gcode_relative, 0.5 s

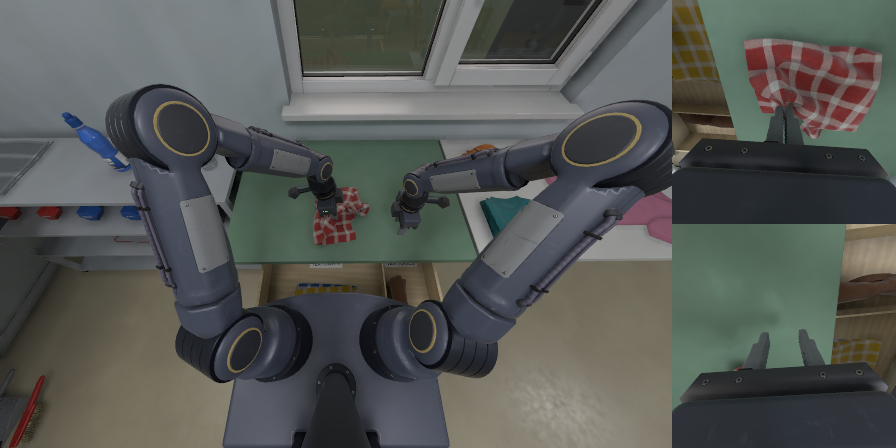R 405 -212 831, 0 0 -100, -100 0 0, 40. L 433 5 856, 0 -20 -98, 100 0 0, 2. Base. Head 0 60. Camera 40 -1 1481, 50 0 -87, 0 -100 0

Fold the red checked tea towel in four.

T1 G91 G1 X-0.1 Y0.3 Z0.1
T2 G91 G1 X-1.2 Y54.2 Z25.5 A-6.6 B-0.1 C0.0 S2.2
